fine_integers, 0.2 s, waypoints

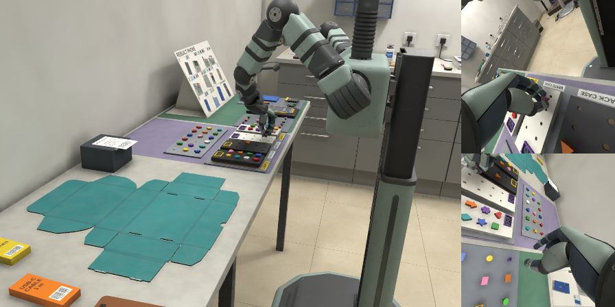R 475 -252 109, 0 0 -100, 58 81 0, 15, tips 13 20 105, 13 59 106, 5 37 62, -9 34 56. L 339 -27 48, -1 1 -100, 49 87 0, 6, tips 12 -31 104, 20 -51 105, 5 -49 104, -8 -35 50. Base. Camera 48 1477 557, 25 -90 -36, -96 -28 4
47460,-25204,10879,-9544,-29891,-61,1476,1253,2049,10452,1299,5901,10578,541,3668,6231,-860,3354,5552,33879,-2663,4839,-7911,-30322,-80,614,1237,-3105,10420,1986,-5060,10494,506,-4900,10449,-826,-3478,5003,0,0,0

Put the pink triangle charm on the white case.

47459,-25189,10847,-9546,-29897,-33,1450,1243,2049,10453,1286,5917,10574,539,3670,6242,-857,3354,5562,32786,-3238,3814,-8174,-30249,14,0,1310,-3539,10315,1981,-4806,10433,504,-4730,10377,-824,-3482,4996,17,-8,1
